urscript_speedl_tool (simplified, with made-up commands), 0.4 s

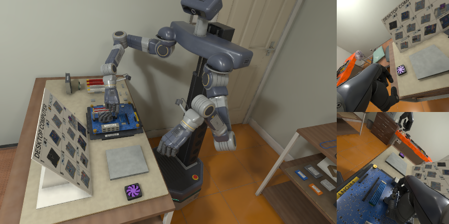R -199 716 934, 1 100 -3, 34 -3 -94, 9, tips 18 29 106, 18 63 108, 7 45 63, -10 43 56, -22 42 51. L 84 615 576, 0 100 0, 81 0 58, 4, tips 18 -33 107, 18 -61 108, 6 -43 74, -10 -40 66, -21 -39 59. Base. Camera 797, 8 58 81, 99 -14 0

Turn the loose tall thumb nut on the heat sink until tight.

right: speedl(in_tool([0.020, -0.001, 0.005, 0.03, 0.00, 0.00]), a=5)
right: rq_move(229)
right: set_thumb([0.000, 0.000, 0.000])
right: set_index([0.000, 0.003, 0.000])
right: set_middle([0.000, -0.005, 0.021])
right: set_ring([0.000, -0.009, 0.017])
right: set_little([0.001, -0.007, 0.013])
left: speedl(in_tool([0.000, 0.000, 0.000, 0.00, 0.00, 0.00]), a=5)
left: rq_move(246)
left: set_thumb([0.000, 0.000, 0.000])
left: set_index([0.000, 0.000, 0.000])
left: set_middle([0.000, 0.000, 0.000])
left: set_ring([0.000, 0.000, 0.000])
left: set_little([0.000, 0.000, 0.000])
set_base([0.000, 0.000, 0.000])
